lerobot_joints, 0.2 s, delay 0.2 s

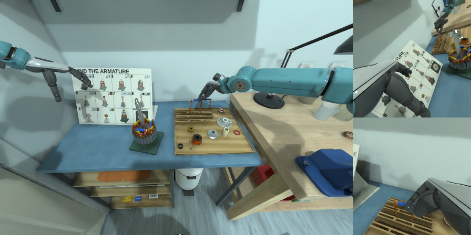R joints 118 54 -117 92 79 -30 76, 652 -242 972, 15 55 -82, 97 -26 0, 0, tips 15 38 124, 17 53 125, 6 44 66. L joints 103 33 -61 39 99 -84 -38, 667 290 1067, -5 -14 -99, -68 73 -7, 96, tips 15 12 123, 21 -106 124, 4 -106 125. Torso joints 241. Base. Head -12 42. Camera 178 -17 1301, 73 -15 -67, -21 -98 0
{"right_j1.pos": 117.5, "right_j2.pos": 53.6, "right_j3.pos": -117.1, "right_j4.pos": 92.5, "right_j5.pos": 79.3, "right_j6.pos": -29.6, "right_j7.pos": 75.9, "right_grip.pos": 0, "right_thumb_x.pos": 15.0, "right_thumb_y.pos": 38.5, "right_thumb_z.pos": 123.8, "right_index_x.pos": 16.9, "right_index_y.pos": 52.9, "right_index_z.pos": 125.4, "right_middle_x.pos": 6.5, "right_middle_y.pos": 44.1, "right_middle_z.pos": 65.5, "left_j1.pos": 103.2, "left_j2.pos": 33.3, "left_j3.pos": -60.7, "left_j4.pos": 38.8, "left_j5.pos": 99.4, "left_j6.pos": -84.3, "left_j7.pos": -38.4, "left_grip.pos": 100, "left_thumb_x.pos": 15.2, "left_thumb_y.pos": 12.0, "left_thumb_z.pos": 123.1, "left_index_x.pos": 21.2, "left_index_y.pos": -105.7, "left_index_z.pos": 124.2, "left_middle_x.pos": 4.1, "left_middle_y.pos": -106.2, "left_middle_z.pos": 125.3, "t1.pos": 240.6, "forward.pos": 0.0, "left.pos": 0.0, "turn_left.pos": 0.0, "pan.pos": -12.0, "tilt.pos": 42.0}

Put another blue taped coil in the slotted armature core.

{"right_j1.pos": 118.2, "right_j2.pos": 53.4, "right_j3.pos": -116.6, "right_j4.pos": 93.1, "right_j5.pos": 79.0, "right_j6.pos": -30.7, "right_j7.pos": 76.9, "right_grip.pos": 0, "right_thumb_x.pos": 16.0, "right_thumb_y.pos": 46.5, "right_thumb_z.pos": 121.8, "right_index_x.pos": 17.9, "right_index_y.pos": 43.9, "right_index_z.pos": 122.4, "right_middle_x.pos": 6.5, "right_middle_y.pos": 45.1, "right_middle_z.pos": 63.0, "left_j1.pos": 103.2, "left_j2.pos": 33.4, "left_j3.pos": -60.7, "left_j4.pos": 38.9, "left_j5.pos": 99.4, "left_j6.pos": -84.3, "left_j7.pos": -38.3, "left_grip.pos": 100, "left_thumb_x.pos": 15.2, "left_thumb_y.pos": 12.0, "left_thumb_z.pos": 123.1, "left_index_x.pos": 21.2, "left_index_y.pos": -105.7, "left_index_z.pos": 124.2, "left_middle_x.pos": 4.1, "left_middle_y.pos": -106.2, "left_middle_z.pos": 125.3, "t1.pos": 240.7, "forward.pos": -0.1, "left.pos": -0.1, "turn_left.pos": 0.0, "pan.pos": -12.0, "tilt.pos": 42.0}
